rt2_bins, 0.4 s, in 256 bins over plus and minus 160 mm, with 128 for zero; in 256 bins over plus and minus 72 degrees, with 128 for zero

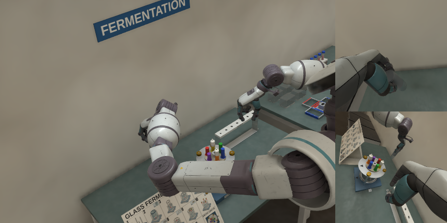R 582 -181 330, 0 0 -100, 67 74 0, 17, tips 22 32 153, 23 84 155, 9 54 93. L 894 206 246, 1 1 -100, -88 -47 -1, 38, tips 21 -29 153, 33 -87 155, 8 -86 154. Base. Camera -386 929 1378, 70 -46 -55, -61 -78 -12

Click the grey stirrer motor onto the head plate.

0 128 128 128 128 128 128 219 128 128 128 128 128 128 128 128 128 94 108 183 127 128 100 206 128 128 128 128 128 128 128 128 128 128 128 128
